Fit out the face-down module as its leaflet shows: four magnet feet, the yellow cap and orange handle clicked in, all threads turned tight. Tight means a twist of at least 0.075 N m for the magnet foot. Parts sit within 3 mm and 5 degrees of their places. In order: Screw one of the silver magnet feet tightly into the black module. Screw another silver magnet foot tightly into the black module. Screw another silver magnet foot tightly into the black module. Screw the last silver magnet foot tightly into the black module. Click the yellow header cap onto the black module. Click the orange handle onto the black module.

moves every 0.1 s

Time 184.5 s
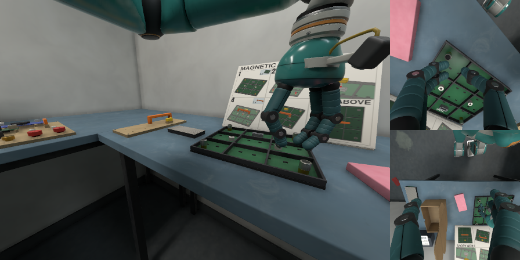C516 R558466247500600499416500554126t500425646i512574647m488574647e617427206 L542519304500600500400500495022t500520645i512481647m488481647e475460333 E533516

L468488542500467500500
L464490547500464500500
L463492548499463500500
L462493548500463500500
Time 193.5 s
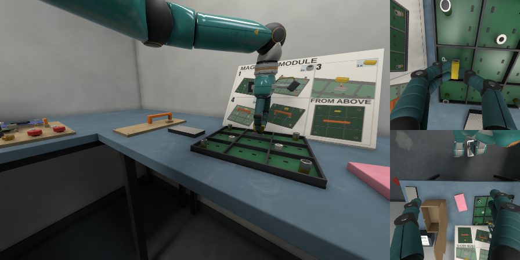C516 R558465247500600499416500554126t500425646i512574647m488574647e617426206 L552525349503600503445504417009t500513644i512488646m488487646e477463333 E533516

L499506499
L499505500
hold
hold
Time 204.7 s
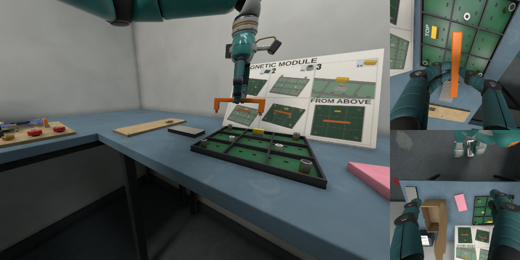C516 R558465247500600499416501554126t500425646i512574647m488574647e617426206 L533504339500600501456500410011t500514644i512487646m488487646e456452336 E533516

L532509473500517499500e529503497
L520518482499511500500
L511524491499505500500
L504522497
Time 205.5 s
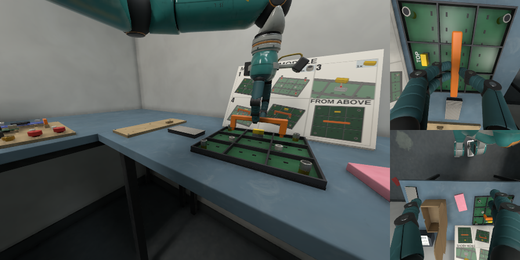C516 R558466247500600499416500554126t500425646i512574647m488574647e617427206 L541515332500600500444500417011t500514644i512487646m488487646e466458335 E533516

hold
hold
L499504501501501498500
L498508501502501497500
L499509501502500498500
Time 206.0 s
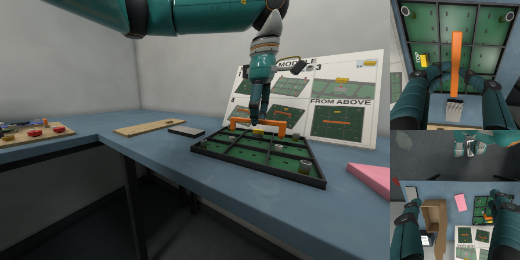C516 R558466247500600499416500554126t500425646i512574647m488574647e617427206 L540517333502600501444502417011t500514644i512487646m488487646e464459336 E533516

L500508500
L500508499
L500507500
L500506500
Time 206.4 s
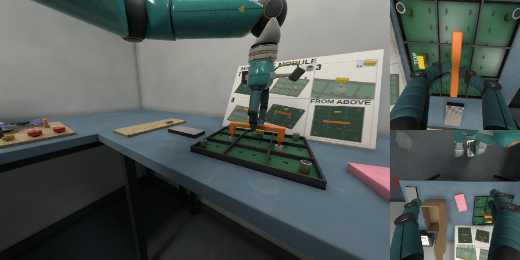C516 R558466247500600499416500554126t500425646i512574647m488574647e617427206 L541521333503600502444503417011t500514644i512487646m488487646e464460336 E533516

L500504500
L500502500
hold
hold
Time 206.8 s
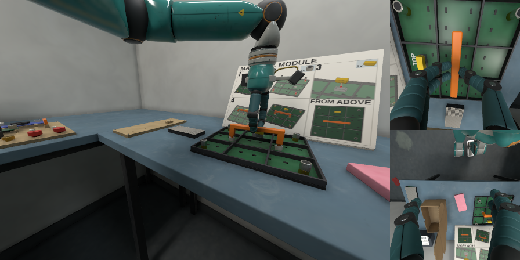C516 R558466247500600499416500554126t500425646i512574647m488574647e617427206 L541522333503600502444503417011t500514644i512487646m488487646e464461336 E533516

L500504500
L500509500
L500510500
L500511500
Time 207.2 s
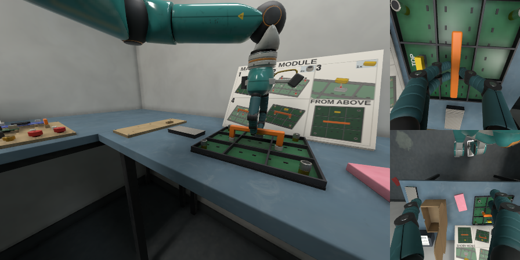C516 R558466247500600499416500554126t500425646i512574647m488574647e618427206 L541523333503600502444504417010t500514644i512487646m488487646e464462336 E533516

L500512500500500500500t500484493m500513495
L499513500t500483492i500514494m500514494
Lt500481492i500515494m500515494
Lt500481491i500516494
L500507501t500480491m500516494
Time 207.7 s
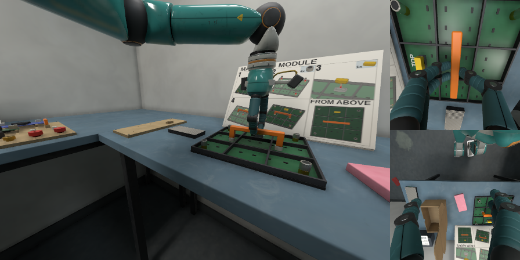C516 R558466247500600499416500554126t500425646i512574647m488574647e618427206 L541524333504600503444505417010t500514644i512487646m488487645e464462337 E533516

L500502501t500480490i500517493
L500499500m500517493
L500497500
L500496500
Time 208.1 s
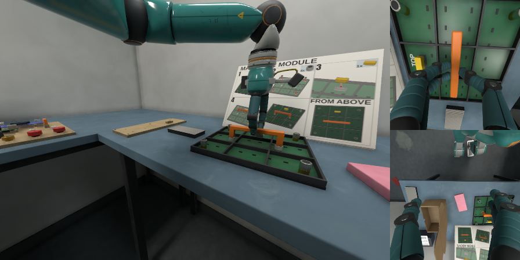C516 R558466247500600499416500554126t500425646i512574647m488574647e617427206 L541523333503600502444503417010t500514644i512487646m488487646e464461336 E533516

L500496500
hold
L500496500
hold
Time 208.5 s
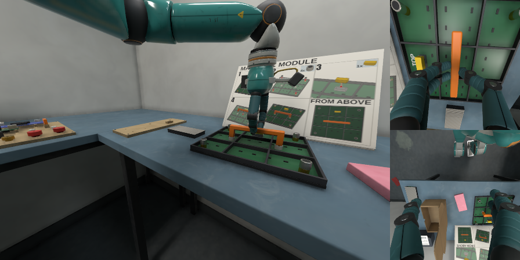C516 R558466247500600499416500554126t500425646i512574647m488574647e617426206 L540523333503600502444504417010t500514644i512487646m488487646e464461336 E533516

Lt500481491i500516493m500516493
L500498500
hold
Lt500485493i500512495m500512495
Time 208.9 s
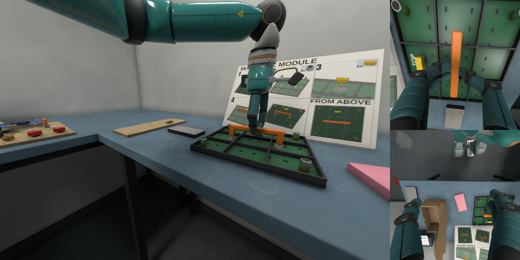C516 R558466247500600499416500554126t500425646i512574647m488574647e617426206 L540522333503600502444504417010t500514644i512487646m488487646e464461336 E533516

L500500500t500495498i500504499m500504499
L500502500t500501500i500499500m500499500
Lt500502500i500498500m500498500
Lt500503500i500497500m500497500
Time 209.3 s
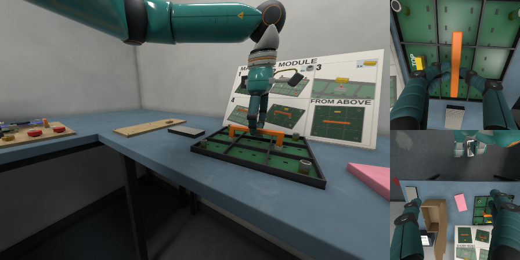C516 R558466247500600499416500554126t500425646i512574647m488574647e617427206 L541523333503600502444504417014t500516644i512485646m488485646e464462336 E533516

L500499499t500503500i500496500m500496500
L500497499t500511500i500489500m500489500
L500489500t500510501i500489500m500489500
L499479500
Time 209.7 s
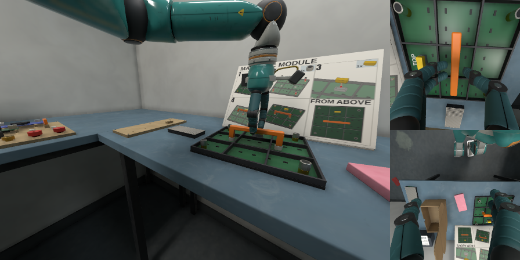C516 R558466247500600499416500554126t500425646i512574647m488574647e617427206 L541521333503600502444504417031t500525645i512476646m488477646e464460336 E533516

L500467500t500504501e499482498
L500460500e501476497
L500459500e501478496
L500463500
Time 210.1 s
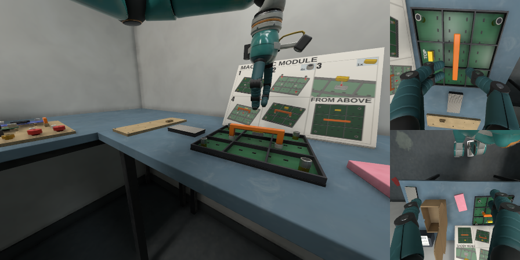C516 R558465247500600499416500554126t500425646i512574647m488574647e617426206 L540504333503600502444504417039t500529646i512472647m488473646e464451335 E533516

L500470500
L500479500
L501487500
hold
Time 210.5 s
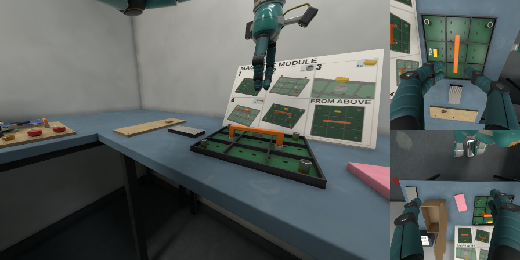C516 R558466247500600499416501554126t500425646i512574647m488574647e617426206 L541495333503600502444504417039t500529646i512472647m488473646e464447334 E533516

hold
hold
hold
hold
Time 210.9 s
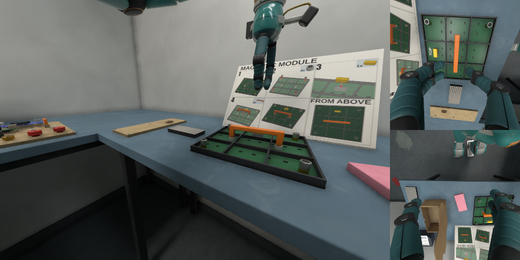C516 R558466247500600499416500554126t500425646i512574647m488574647e617426206 L541495333503600502444504417039t500529646i512472647m488473646e465447334 E533516

hold
hold
hold
hold
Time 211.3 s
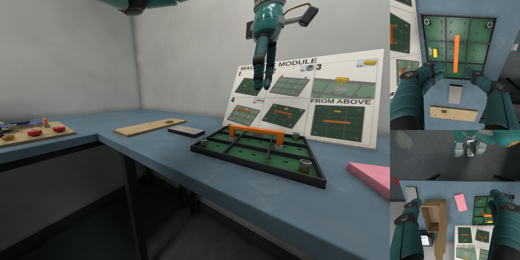C516 R558466247500600499416500554126t500425646i512574647m488574647e617426206 L541495333503600502444504417039t500529646i512472647m488473646e465447334 E533516

done
